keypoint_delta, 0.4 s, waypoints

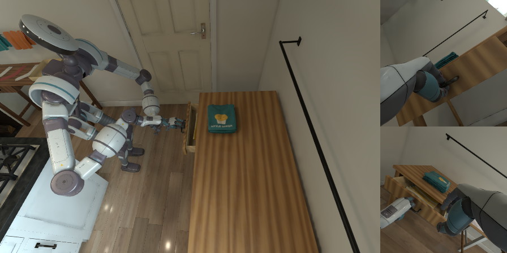R -306 990 717, 24 97 3, 97 -24 8, 41, tips 21 27 153, 30 89 155, 6 89 155. L -190 1191 862, 81 58 -6, -58 81 5, 0, tips 20 -51 152, 31 -61 153, 7 -61 151. Base. Camera 1886, -10 81 58, 99 12 0

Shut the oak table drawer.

R500500500t500500500i500499500m500499500 L540498497499501499499501500t504474489i498514493m500501499 B500500500
